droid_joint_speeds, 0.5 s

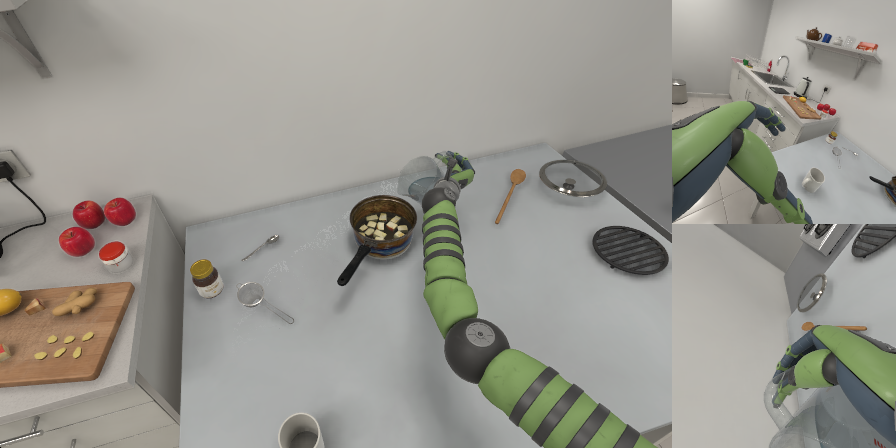R joints 27 83 -109 54 40 23 158, 483 -1068 980, 42 -90 -7, -87 -38 -32, 14, tips 11 24 146, 23 50 144, 6 54 145. L joints -37 -6 -4 135 67 -11 -22, 484 -14 1168, 24 -75 -62, -97 -22 -12, 118, tips 15 27 141, 23 -110 144, 6 -110 144. Torso joints 407. Camera 483 -105 1636, 25 -68 -69, -96 -26 -9

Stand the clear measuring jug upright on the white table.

[0.09, -0.35, 0.57, -0.02, 0.21, -0.02, -0.30, 0.92, 0.000, 0.000, 0.000, 0.000, 0.000, 0.000, 0.000, 0.000, 0.000, 0.00, 0.00, 0.00, 0.00, 0.00, 0.00, 0.00, 0.00, 0.000, 0.000, 0.000, 0.000, 0.000, 0.000, 0.000, 0.000, 0.000, 0.000]
